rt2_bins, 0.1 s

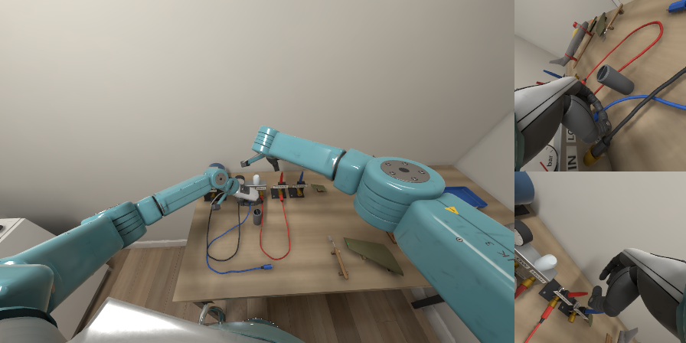R 607 45 203, 13 -32 -94, 97 23 6, 8, tips 18 31 106, 18 63 108, 6 44 74. L 522 133 35, 21 0 -98, -21 98 -5, 0, tips 20 -37 106, 19 -52 107, 7 -45 63. Base. Head 12 44. Camera 110 17 641, 70 15 -69, 21 -98 0

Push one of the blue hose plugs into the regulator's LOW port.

0 128 128 128 128 128 128 236 128 128 128 128 128 128 128 128 128 129 129 128 129 128 125 255 128 128 128 128 128 128 128 128 128 128 128 128 128 128
